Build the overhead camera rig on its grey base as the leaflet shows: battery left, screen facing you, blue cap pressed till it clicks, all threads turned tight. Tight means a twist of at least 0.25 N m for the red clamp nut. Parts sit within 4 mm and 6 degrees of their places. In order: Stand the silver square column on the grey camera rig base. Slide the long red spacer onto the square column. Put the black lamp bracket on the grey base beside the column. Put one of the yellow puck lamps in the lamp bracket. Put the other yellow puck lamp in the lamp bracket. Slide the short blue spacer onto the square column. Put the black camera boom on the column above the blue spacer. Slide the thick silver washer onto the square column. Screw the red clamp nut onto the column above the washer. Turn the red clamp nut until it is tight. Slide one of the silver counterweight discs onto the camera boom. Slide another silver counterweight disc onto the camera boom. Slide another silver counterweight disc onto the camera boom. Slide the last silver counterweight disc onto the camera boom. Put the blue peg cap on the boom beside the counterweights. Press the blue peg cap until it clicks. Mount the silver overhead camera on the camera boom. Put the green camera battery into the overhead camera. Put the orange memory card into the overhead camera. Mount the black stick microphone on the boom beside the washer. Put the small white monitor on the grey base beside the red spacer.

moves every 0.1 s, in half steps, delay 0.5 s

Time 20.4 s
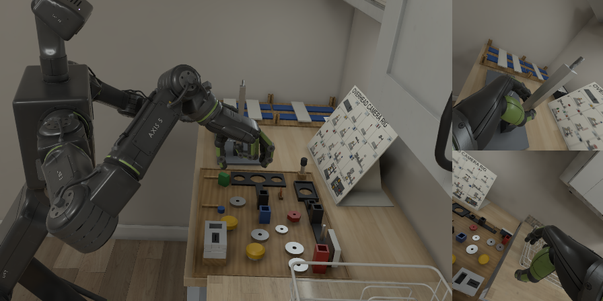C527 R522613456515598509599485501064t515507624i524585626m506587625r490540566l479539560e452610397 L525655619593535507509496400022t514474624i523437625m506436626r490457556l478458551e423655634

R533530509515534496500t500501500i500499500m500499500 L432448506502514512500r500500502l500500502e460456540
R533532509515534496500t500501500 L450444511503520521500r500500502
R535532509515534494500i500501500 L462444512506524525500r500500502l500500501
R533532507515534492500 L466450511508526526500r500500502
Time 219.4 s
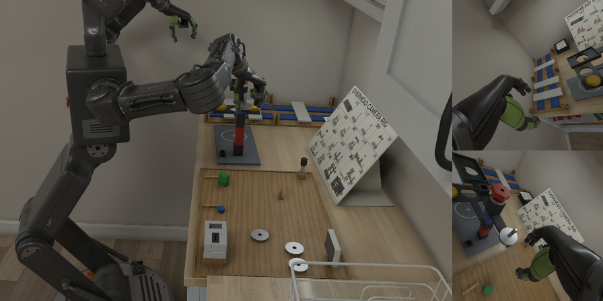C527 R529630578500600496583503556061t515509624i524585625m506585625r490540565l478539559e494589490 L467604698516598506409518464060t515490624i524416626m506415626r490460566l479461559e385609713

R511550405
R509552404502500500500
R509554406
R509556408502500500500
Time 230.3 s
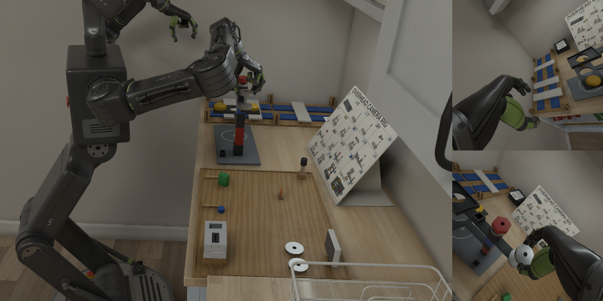C527 R527623597496600500594504534042t516518624i524575625m507576625r490543556l478542551e501584511 L467604698516598506409517464060t515490624i524416626m506415626r490460566l479461559e384609713

R498508498
R498508498
R498508498
R499508496
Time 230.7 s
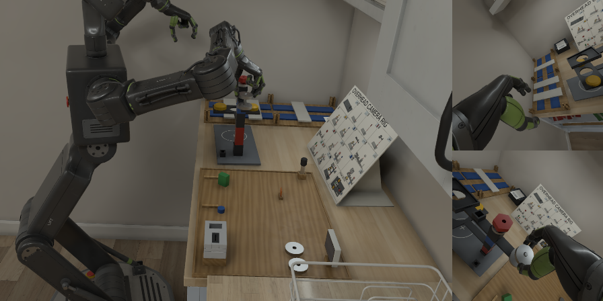C527 R527625597496600500594504534042t516519624i524575625m506576625r490543556l478542551e501585511 L467604698516598506409518464060t515490624i524416626m506415626r490460566l479461559e384609713

R499510496
R498510498
R498508498
R498508498
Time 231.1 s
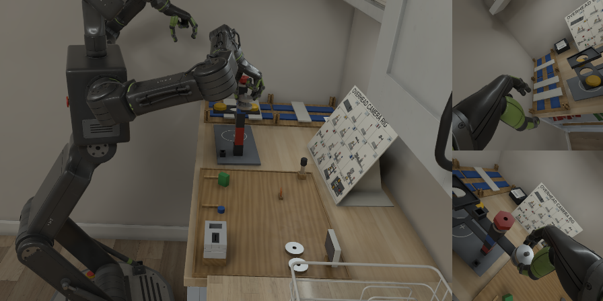C527 R527628597496600500594504534042t515519624i524575625m506576625r490543556l478542551e502586511 L467604698516598506409518464060t515490624i524416626m506415626r490460566l479461559e384609713

R499508496
R497508495
hold
hold
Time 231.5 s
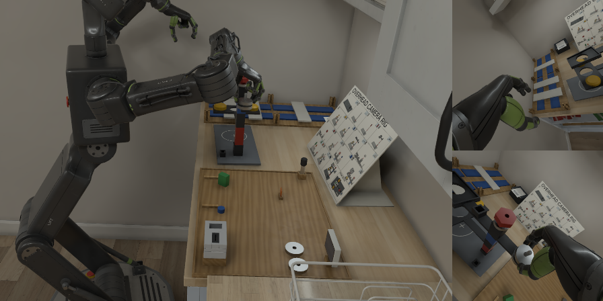C527 R527630597496600500594504533042t515519624i524575625m506576625r490543556l478542551e502587510 L467604698516598506409518464060t515490624i524416626m506415626r490460566l479461559e384609713

hold
hold
Rt500518496i499490498m500491497
Rt500507499i499496499m500497499
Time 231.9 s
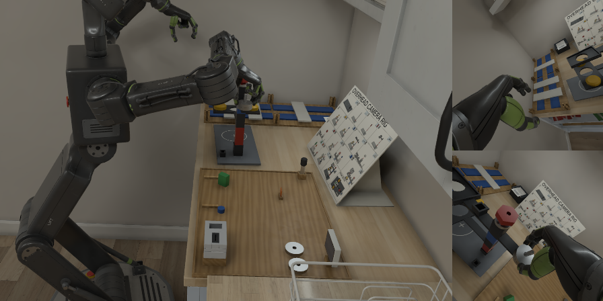C527 R527632596496600500594503534042t515519624i524575625m506576625r490543556l478542551e503588510 L467604698516598506409518464060t515490624i524416626m506415626r490460566l479461559e384609713

Rt500499500i500501500m500501500
R498500498t500497500i500503500m500503500
Rt500496500i500505500m500505500
Rt500492500i500508500m500508500r500500503l501498502
Rt500494500i500506500m500505500r500499504l501498505
Rt500497500i500503500r500498507l500499504
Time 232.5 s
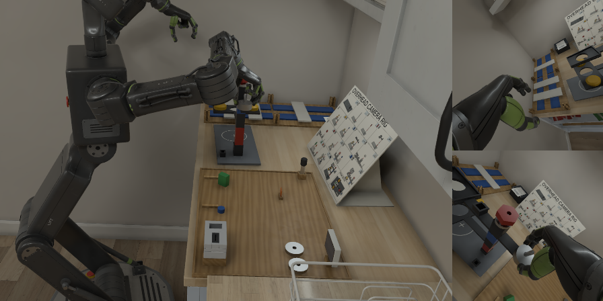C527 R527632596496600500594504534043t515517624i524575625m506576625r490543556l478542551e503588510 L467604698516598506409518464060t515490624i524416626m506415626r490460566l479461559e384609713

R498494498r500499504l500499503
R498474498r500500503l500500502
R499452494r500500502e490476500
R507454469r500500502l500500502e486482475
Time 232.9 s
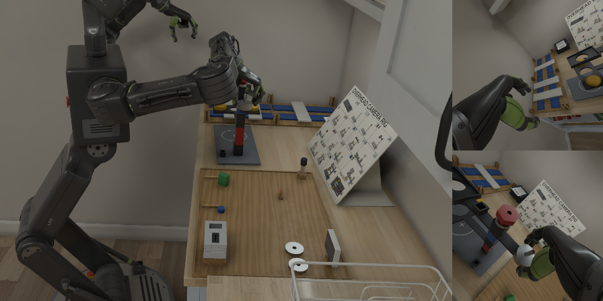C527 R527633596496600500594504534057t515511624i524583625m506583625r490543558l479540552e503589510 L467604698516598506409517464060t515490624i524416626m506415626r490460566l479461559e384609713

R516472438500496500500t500499500i500501500m501501500e482502446
R524498415500494500500r500499501l500500502e480522424
R528522403500492498500r500499501l501500502e475536417
R528534403500490498500
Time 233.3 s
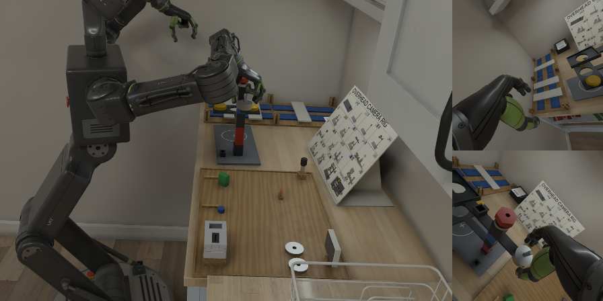C527 R527629596496600500594504534060t515510624i524584625m506584625r490541563l478539556e502588510 L467604698516598506409517464060t515490624i524416626m506415626r490460566l479461559e384609713

R526538405500488500500r500500501
R525538407500486500500
R525538409500486498500
R525540409500486498500
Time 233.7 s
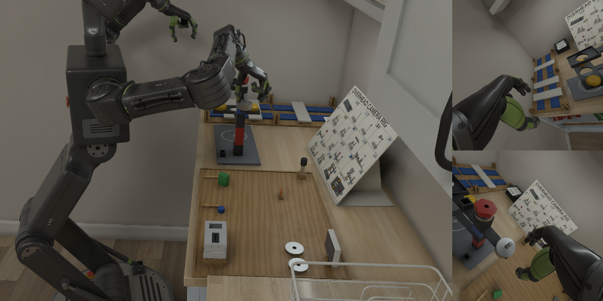C527 R531625583496600500593503537061t515509624i524585625m507585625r490541565l478539559e499587500 L467604698516598506409518464060t515490624i524416626m506415626r490460566l479461559e385609713

R525542407498486500500
R527542407498486500500e451526452
R527542409500486498500
R525544411500486498500
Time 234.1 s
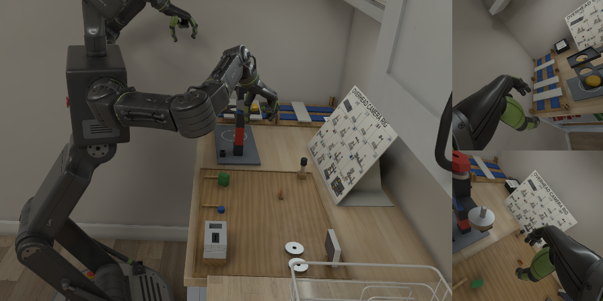C527 R537634563497600500589503545061t515509624i524585625m507585625r490540566l479539560e491598482 L467604698516598506409518464060t515490624i524416626m506415626r490460566l479461559e384609713

R525546411500484500500
R525546411500484500500
R525546411500484498500
R524546413500486498500
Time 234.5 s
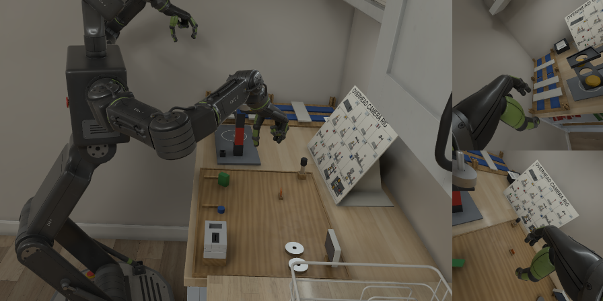C527 R544644543498600499584502555061t515509624i524585625m507585625r490541566l479539560e481606470 L467604698516598506409517464060t515490624i524416626m506415626r490460566l479461559e385609713

R524548415500486498500
R524550415500486498500
R524552415500486500500
R524552417500488500500
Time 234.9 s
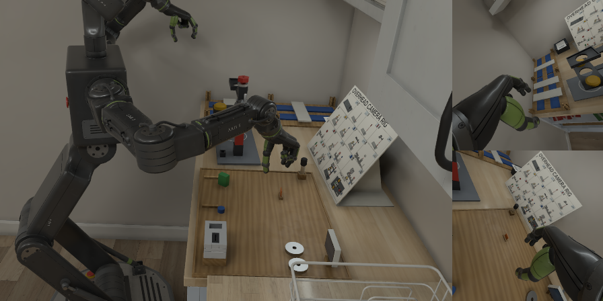C527 R549654523498600499577502564061t515509624i524585625m507585625r490541566l479539560e472611463 L467604698516598506409518464060t515490624i524416626m506415626r490460566l479461559e385609713

R523554421500488498500
R520556428498490498500
R518556440498492498500e528508517
R511550459
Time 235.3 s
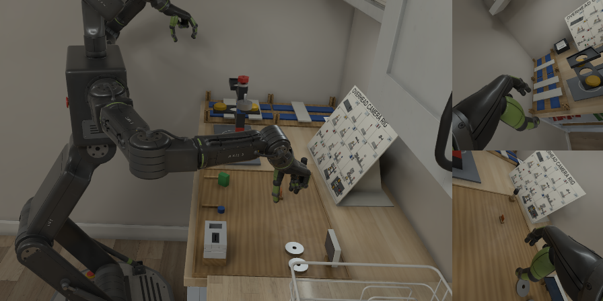C527 R555665504499600500570501571061t515509624i524585625m507585625r490541566l479539560e469614461 L467604697516598506409518464060t515490624i524416626m506415626r490460566l479461559e385609713

R505540481
R499526494
hold
hold
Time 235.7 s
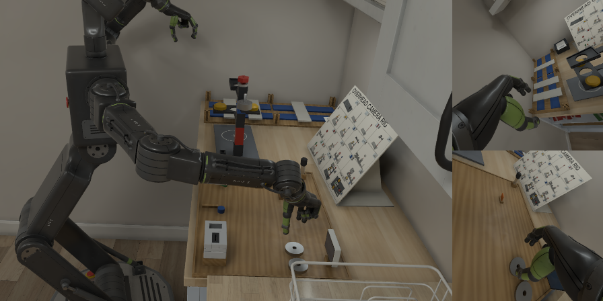C527 R560678488499600500564500577061t515509624i524585625m507585625r490541566l479539560e473617463 L467604697516598506409518464060t515490624i524416626m506415626r490460566l479461559e385609713

hold
hold
R498498502
R497496504
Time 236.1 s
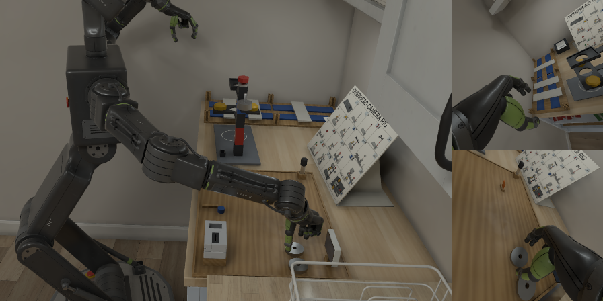C527 R562686483500600500563500577061t515509624i524585625m507585625r490541566l479539560e477619466 L467604697516598506409517464060t515490624i524416626m506415626r490460566l479461559e385609713

hold
hold
R498498500
hold
R498500500
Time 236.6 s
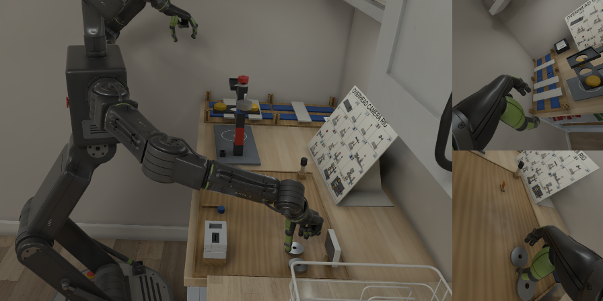C527 R562686484500600500563500577061t515509624i524585625m507585625r490541566l479539560e476619466 L467604697516598506409518464060t515490624i524416626m506415626r490460566l479461559e385609713

R498504500
R498508502500500502500
R496508501
R496508501
R498508500
R498510500
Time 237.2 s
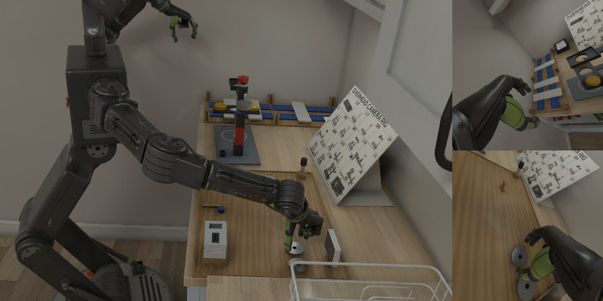C527 R562686484500600500564500577061t515509624i524585625m507585625r490541566l479539560e476619466 L467604697516598506409518464060t515490624i524416626m506415626r490460566l479461559e385609713

R498510500
R498508500
R498508502
R498508502
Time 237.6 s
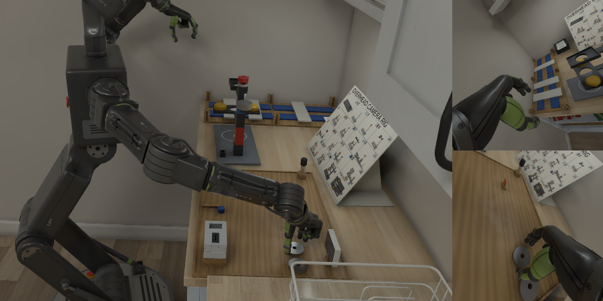C527 R562688484499600499564501577061t515509624i524585625m507585625r490541566l479539560e477619466 L467604697516598506409518464060t515490624i524416626m506415626r490460566l479461559e385609713

R498498500
Ri500501500m500502501
hold
Rm499501501
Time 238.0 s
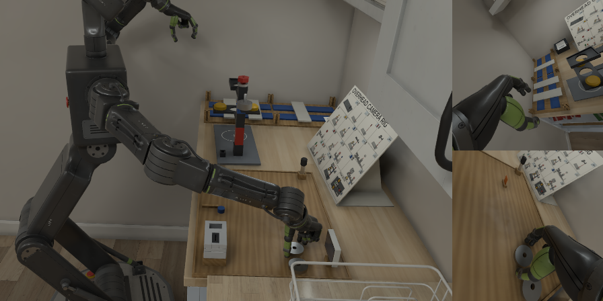C527 R562691484499600499563501577061t515509624i524585625m507585625r490540566l479539560e478620467 L467604697516598506409518464060t515490624i524416626m506415626r490460566l479461559e385609713

hold
hold
R498498500t500501500i500498500m500499500
Rt500512500i500487500m500488500
hold
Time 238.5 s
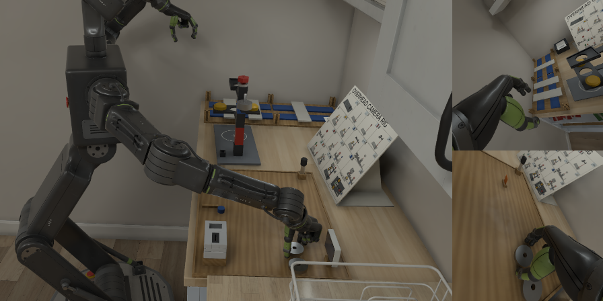C527 R562691484499600500563501577061t515509624i524585625m506585625r490541566l479539560e478621467 L467604697516598506409518464060t515490624i524416626m506415626r490460566l479461559e385609713

Rt500511500i500489500m500488500
Rt500499500i500499500m500499500
Rt501508498i499496499m500496498r500500499l500500499
Rt501518496i499492498m500493497r500500497l500500497
Rt502524495i499489498m500490497l501500497
Rr500500497
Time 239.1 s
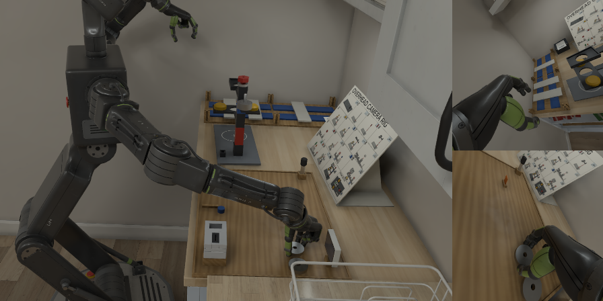C527 R562691484499600500563501577044t515516625i524575626m506575626r490540566l479539560e478621467 L467604698516598506409518464060t515490624i524416626m506415626r490460566l479461559e385609713

R498494502t501523495i498488498m500488497r500500497l501501497
R498488502
R498480500r500500497l500500498
R498474500r500500497l500500498
R498472502
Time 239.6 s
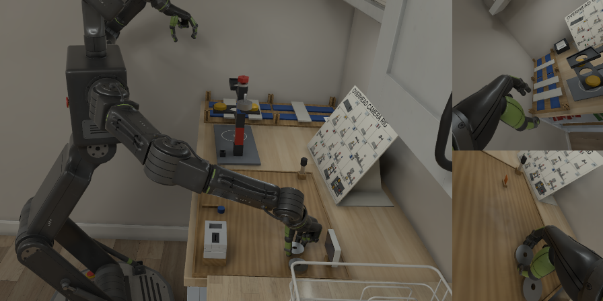C527 R562691484499600499563501577042t515517624i524574625m506575625r490540563l479539557e478621467 L467604697516598506409518464060t515490624i524416626m506415626r490460566l479461559e385609713

R498468502r500501497l500501498
R498466502
R498470500
R498478500r499501499l500501499
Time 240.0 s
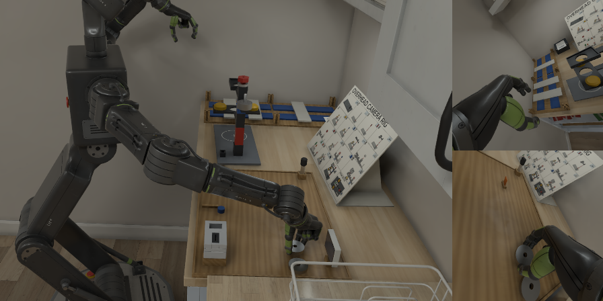C527 R562689484499600499564501577042t515517624i524574625m506575625r490540560l479540554e477620467 L467604697516598506408517464060t515490624i524416626m506415626r490460566l479461559e385609713

hold
hold
R495494503t502524495r500502499
R494474513
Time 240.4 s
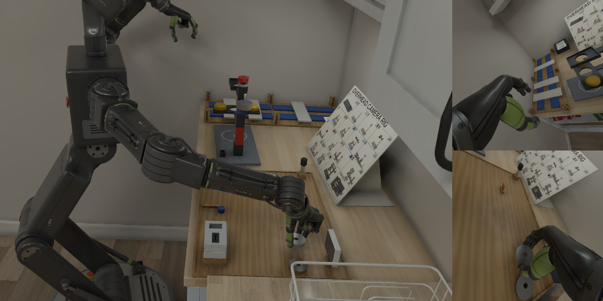C527 R562682484499600499563501577042t515517624i524574625m506575625r490541557l479541552e476618466 L467604697516598506409518464060t515490624i524416626m506415626r490460566l479461559e385609713

R489452529
R481438552500502500500
R476434571
R474434583
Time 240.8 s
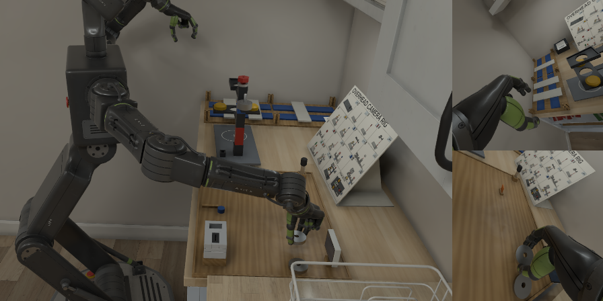C527 R562681484499600500563501577042t515517624i524574625m506575625r490542556l478542551e476618465 L467604697516598506409517464060t515490624i524416626m506415626r490460566l479461559e385609713

R472436585
R472438587
R472440587e505484505
R471440589e515480510
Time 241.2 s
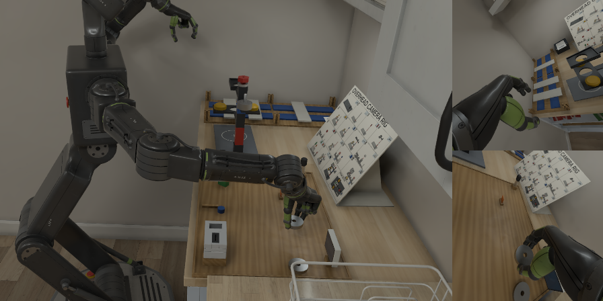C527 R559672492499600500564501577042t515517624i524574625m506575625r490543556l478542551e473616463 L467604697516598506409517464060t515490624i524416626m506415626r490460566l479461559e385609713

R471442589500502500500
R471444589
R471444589
R471444591
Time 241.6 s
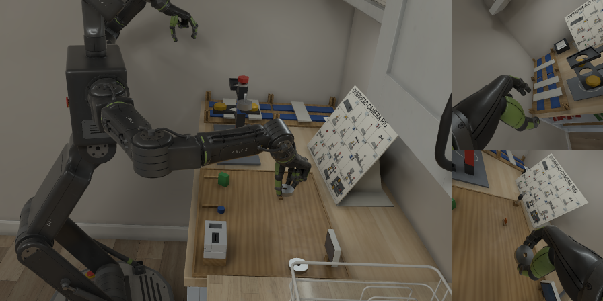C527 R553657513499600500564501577042t515517624i524574625m506575625r490543556l478542551e471612462 L467604697516598506408517464060t515490624i524416626m506415626r490460566l479461559e384609713

R471446591502500502500
R471446591e539466537
R471448591
R471446591500502500500
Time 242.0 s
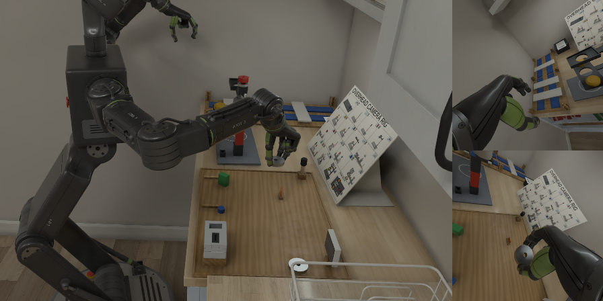C527 R548646530499600499565501576042t515517624i524574625m506575625r490543556l478542551e474610464 L467604698516598506409517464060t515490624i524416626m506415626r490460566l479461559e385609713

R471448591
R469450592
R469452592e535456560
R471454593e532454566
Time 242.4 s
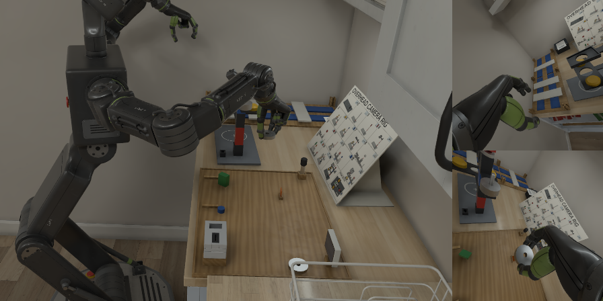C527 R542635550498600500565502576042t515517624i524574625m506575625r490543556l478542551e482604471 L467604698516598506409517464060t515490624i524416626m506415626r490460566l479461559e385609713

R471458593e529456572
R471466589
R473476581
R481498556
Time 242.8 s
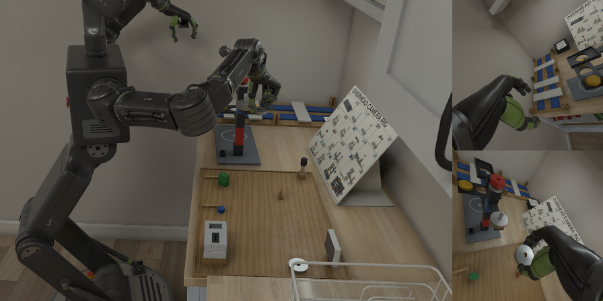C527 R536625570498600499565502576042t515517624i524574625m506575625r490543556l478542551e491597482 L467604698516598506409517464060t515490624i524416626m506415626r490460566l479461559e384609713

R489516529
R495516507
hold
hold
